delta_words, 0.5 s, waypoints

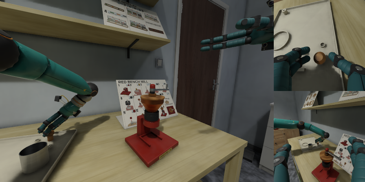R 228 -111 268, -98 7 20, 19 -6 98, 126, tips 0 -75 146, 12 74 147, -12 74 147. L -379 219 372, -65 70 -31, -21 22 95, 41, tips 0 30 145, 12 -29 146, -12 -29 147. Base. Camera 274, 0 14 99, 100 0 0

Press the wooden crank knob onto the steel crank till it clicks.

R right 0 L down 9 open 1t500500500i500500500m500500500
